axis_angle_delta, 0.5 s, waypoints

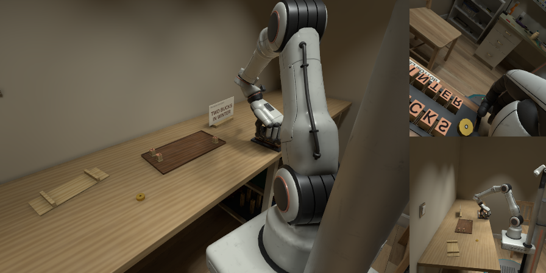R 414 -306 823, 0 0 -100, -99 -17 0, 17, tips 24 39 155, 24 93 157, 9 62 106, -14 57 94, -30 55 85. Base. Camera -101 355 1264, 75 -48 -46, -54 -84 -2

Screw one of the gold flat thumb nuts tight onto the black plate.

position: 0.8 -2.9 -0.2; rotation: 0.18 0.94 -0.30 0.3; gripper: 1.6; thumb: 0.2 0.2 0.0; index: -0.1 0.0 0.0; middle: 0.0 0.0 0.0; little: 0.0 0.0 0.0
base: 0.0 0.0 0.0
